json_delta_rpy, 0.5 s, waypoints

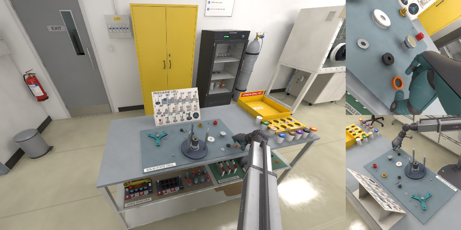R 734 -255 26, 10 -15 -98, 92 40 3, 20, tips 17 20 105, 17 76 105, 6 36 87, -9 31 78, -18 32 70. Base. Camera 42 175 757, 82 5 -57, 5 -100 0

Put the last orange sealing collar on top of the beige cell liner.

{"arm": {"position": {"x": 4.6, "y": 0.8, "z": -22.1}, "rotation": {"roll": 0.0, "pitch": 0.0, "yaw": 0.5}, "thumb": {"thumb_x": 0.0, "thumb_y": -0.1, "thumb_z": 0.0}, "index": {"index_x": -0.1, "index_y": -0.1, "index_z": -0.1}, "middle": {"middle_x": -0.3, "middle_y": 0.2, "middle_z": -0.7}, "ring": {"ring_x": 0.0, "ring_y": -0.2, "ring_z": -0.6}, "little": {"little_x": 0.7, "little_y": 0.4, "little_z": -0.3}}, "base": {"forward": 0.0, "left": -0.1, "turn_left": 0.0}}
